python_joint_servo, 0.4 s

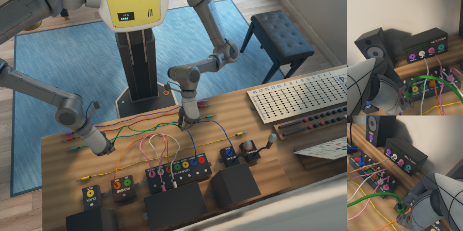R joints 70 72 -100 118 39 -30 76, 597 -236 221, -12 16 -98, 94 33 -6, 1, tips 17 38 134, 20 62 136, 7 49 67, -11 47 60. L joints 30 31 -50 121 10 -86 81, 587 78 222, 8 -27 -96, -99 -17 -4, 1, tips 16 -39 135, 17 -63 136, 7 -48 68, -11 -47 60. Torso joints 854. Base. Camera 947 -97 1074, -44 16 -88, 28 96 4
right.servo_j([1.217, 1.262, -1.749, 2.057, 0.680, -0.520, 1.320])
right.gripper.move(0.001)
right.move_thumb(0.017, 0.038, 0.134)
right.move_index(0.020, 0.062, 0.136)
right.move_middle(0.007, 0.049, 0.067)
right.move_ring(-0.011, 0.047, 0.060)
left.servo_j([0.523, 0.549, -0.874, 2.116, 0.169, -1.497, 1.418])
left.gripper.move(0.001)
left.move_thumb(0.016, -0.039, 0.135)
left.move_index(0.017, -0.063, 0.136)
left.move_middle(0.007, -0.048, 0.068)
left.move_ring(-0.011, -0.047, 0.060)
torso.move(0.854)
base.move(0.000, 0.000, 0.000)

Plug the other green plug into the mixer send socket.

right.servo_j([1.492, 1.077, -2.102, 1.740, 1.267, -0.047, 0.984])
right.gripper.move(0.000)
right.move_thumb(0.020, 0.057, 0.127)
right.move_index(0.021, 0.042, 0.128)
right.move_middle(0.007, 0.048, 0.068)
right.move_ring(-0.011, 0.046, 0.060)
left.servo_j([0.554, 0.478, -0.797, 1.877, 0.219, -1.195, 1.447])
left.gripper.move(0.000)
left.move_thumb(0.018, -0.061, 0.127)
left.move_index(0.021, -0.042, 0.128)
left.move_ring(-0.011, -0.046, 0.060)
